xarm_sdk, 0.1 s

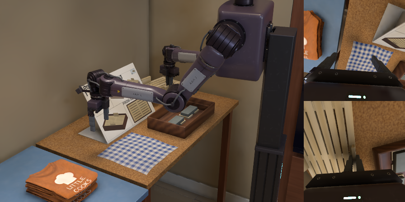R 531 -488 93, -1 0 -100, -93 36 1, 10. L 600 212 172, 0 0 -100, 0 -100 0, 110. Base. Camera -228 1627 1002, 35 -84 -41, -93 -38 0
right.set_servo_cartesian([530.7, -488.2, 92.5, 179.4, 0.0, -110.8])
right.set_gripper_position(73)
left.set_servo_cartesian([599.7, 212.0, 171.7, -179.9, 0.2, 0.0])
left.set_gripper_position(850)
base.move(0.0, 0.0, 0.0)

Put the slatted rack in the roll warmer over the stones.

right.set_servo_cartesian([499.6, -482.0, 124.9, 179.7, 0.0, -110.9])
right.set_gripper_position(0)
left.set_servo_cartesian([599.5, 211.8, 171.7, -180.0, 0.1, 0.0])
base.move(-0.1, -0.1, 0.0)
